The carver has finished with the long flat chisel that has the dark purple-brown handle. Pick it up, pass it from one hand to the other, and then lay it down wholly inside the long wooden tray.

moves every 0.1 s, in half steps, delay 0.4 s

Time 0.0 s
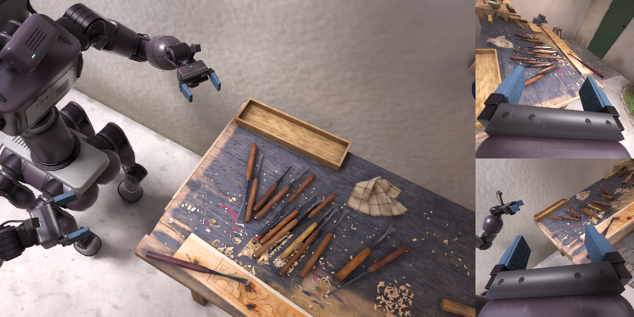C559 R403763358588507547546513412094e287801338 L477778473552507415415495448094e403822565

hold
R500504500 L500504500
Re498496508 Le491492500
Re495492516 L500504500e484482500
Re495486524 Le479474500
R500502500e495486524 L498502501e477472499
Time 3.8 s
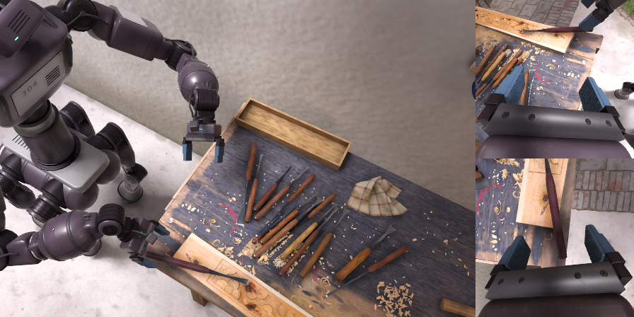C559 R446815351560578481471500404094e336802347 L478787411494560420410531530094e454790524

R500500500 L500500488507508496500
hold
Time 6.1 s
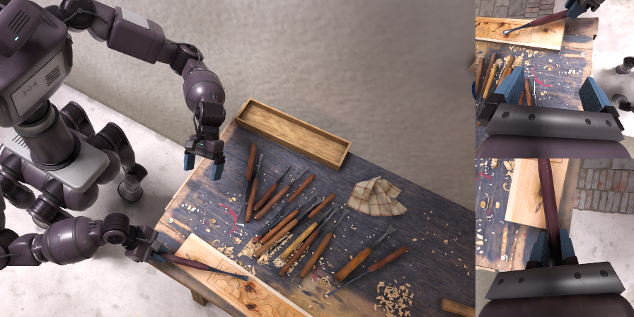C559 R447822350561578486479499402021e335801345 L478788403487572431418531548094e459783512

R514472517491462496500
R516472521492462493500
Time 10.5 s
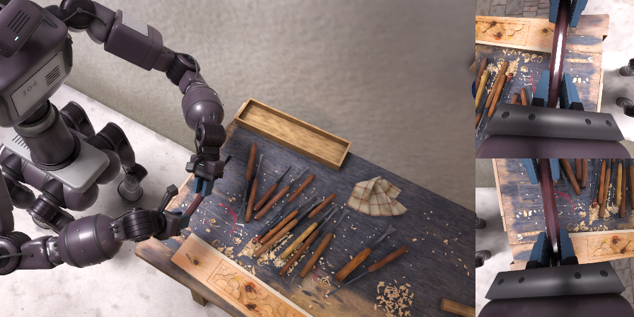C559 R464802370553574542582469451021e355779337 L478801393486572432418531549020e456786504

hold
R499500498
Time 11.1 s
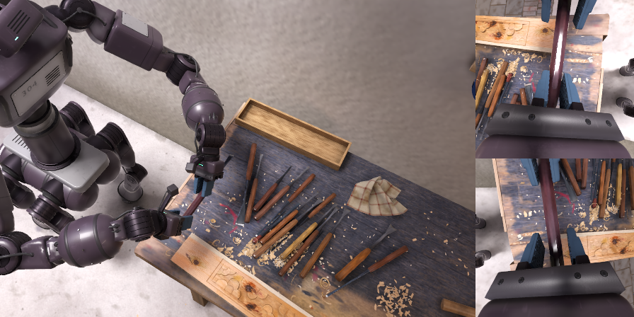C559 R464802371553574542582469451041e356779337 L478801393486572432418531549020e456786504

R439450454e445480464 L554500563498468505500e494510554
R430458450e435484466 L556502562497464506500
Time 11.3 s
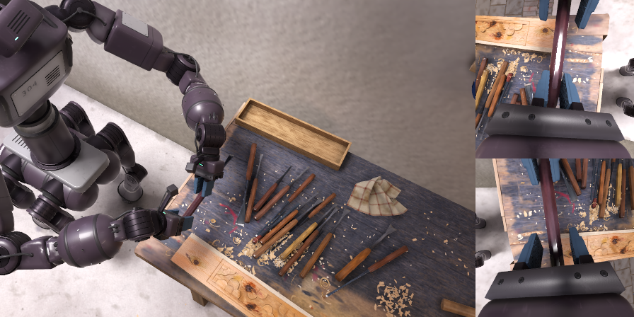C559 R463801370553574542582469451061e354779336 L479801394486572432418530549020e456786506

R433470455 L557502560498462508500
R445482464 L558502557498462508500
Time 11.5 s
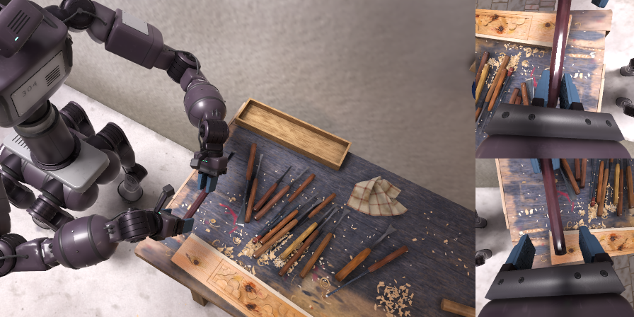C559 R458795366553574542582469451094e350776333 L485801401490571431414529542020e457786511

R464492477 L560504558498462508500
R482496489 L560506558498464508500
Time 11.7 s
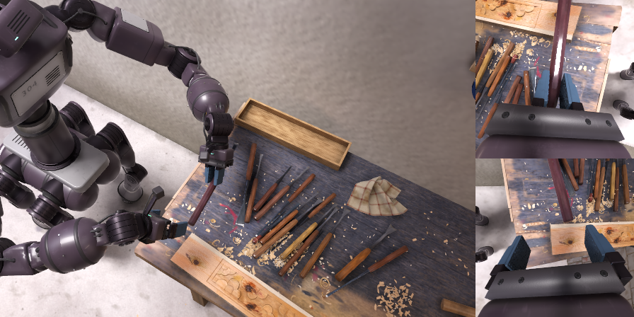C559 R450790361553574542582469451094e343775329 L491801408498571429409527530020e456788516

R496500498 L562504557498464508500
L559504556499462507500
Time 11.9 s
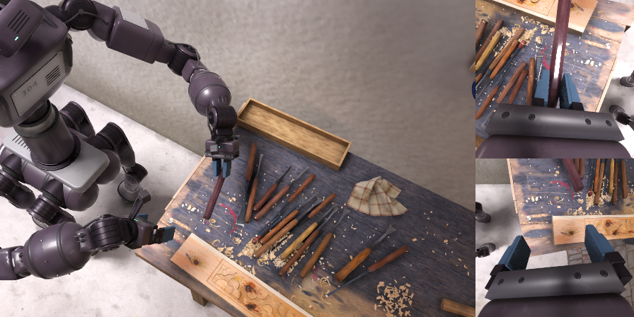C559 R445788358553574542582469451094e336773327 L496802412504570429405525519020e455788521

L561506555499462507500
L561506555498462508500e493504516
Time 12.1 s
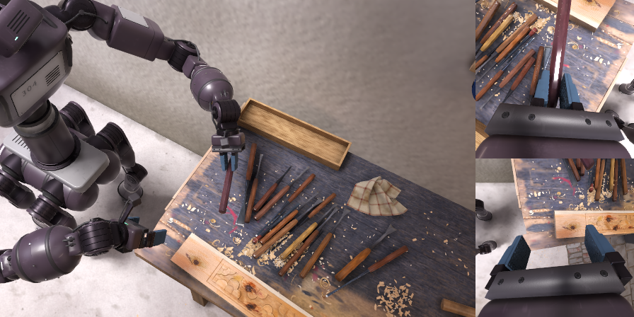C559 R442788356553574542582469451094e334773326 L504802420513570430402521503020e455788525

R500500500 L561506555498462508500
L559506556499462507500
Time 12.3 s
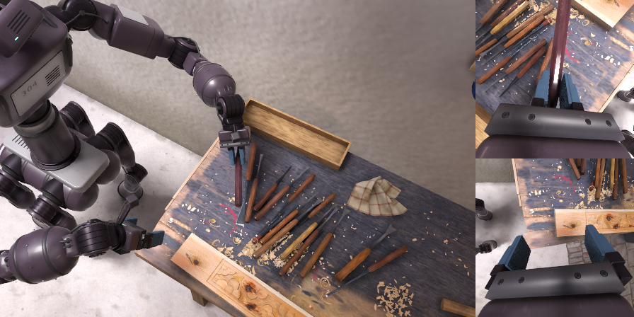C559 R442788356553574542582469451094e334773326 L509802424519570431402519493020e455788528

L560504558498462505500
L560504558497464506500
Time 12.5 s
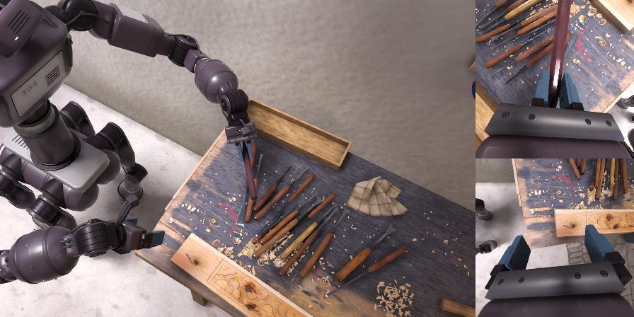C559 R442788356553574542582469452094e334773326 L516803430527570434404517479020e454788530

L559506556498464508500
L561506555498462508500
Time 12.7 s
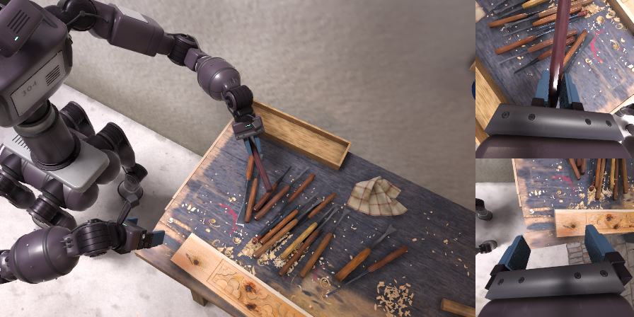C559 R442788356553574542582469452094e334772326 L522804436533571438407513465020e454788531

L561506555499462507500
L559510556499462507500
